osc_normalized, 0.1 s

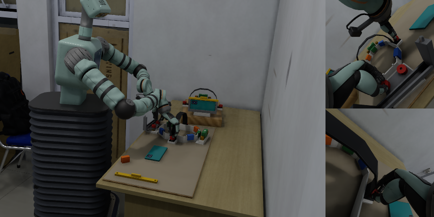R 514 -157 55, 0 0 -100, 72 -70 1, 11, tips 12 28 104, 18 52 106, 3 51 105. L 437 24 64, 1 -1 -100, -94 34 -1, 10, tips 13 -27 105, 17 -48 104, 4 -49 104. Base. Camera 430 -1715 685, 2 95 -30, 100 0 6

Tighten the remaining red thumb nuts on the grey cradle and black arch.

[-0.004, 0.000, 0.001, -0.007, 0.004, 0.286, 0.71, 0.000, 0.000, 0.000, 0.000, 0.000, 0.000, 0.000, 0.000, 0.000, -0.006, 0.000, -0.008, -0.001, 0.004, -0.327, 0.70, 0.000, 0.000, 0.000, 0.000, 0.000, 0.000, -0.006, -0.003, 0.000, 0.000, 0.000, 0.000]
